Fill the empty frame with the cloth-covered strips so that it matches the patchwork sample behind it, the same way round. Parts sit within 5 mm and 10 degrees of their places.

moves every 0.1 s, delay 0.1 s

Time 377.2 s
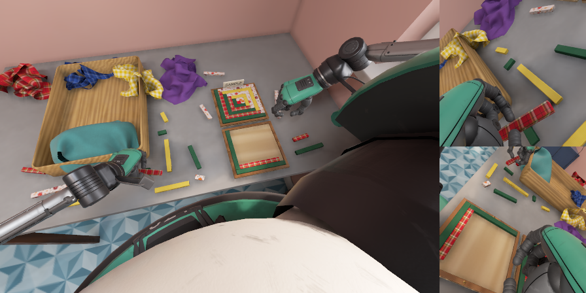C562 R553614338500600500401500490009t518530607i518565608m506543574r490540566l478539559e614519287 L446634298500600497491497400004t518467607i519441608m507456564r490459557l478459552e385562216 E473561

L567499524500533500500
L567499524500534499500r500498499
L567499524500533499500
L567499524500533499500
L567500523500533499500e546489557
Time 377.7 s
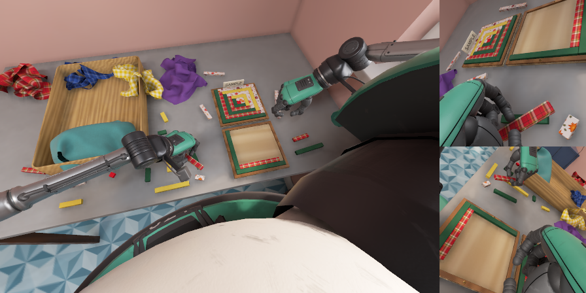C562 R553614338500600500401500490009t518530607i518565608m506543574r490540566l478539559e614519287 L480634310498600497437497422004t518467607i519441608m507455562r490457556l478458551e398565244 E473561

L566500523500533499500
L562504522500531499500
L556509520501528499500e563509525
L541516514501520499500e554519509
L525519507500512499500e539521498
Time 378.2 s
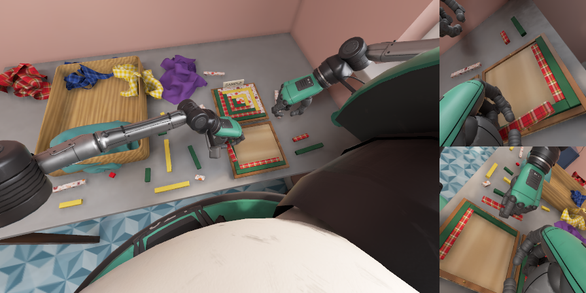C562 R553614338500600500401500490009t518530607i518565608m506543574r490540566l478539559e614519286 L512636321497600498405497468004t518467607i519441608m507455562r490457556l478458551e426562267 E473561

L510514502e520515496
L503506500
hold
hold
L500505502
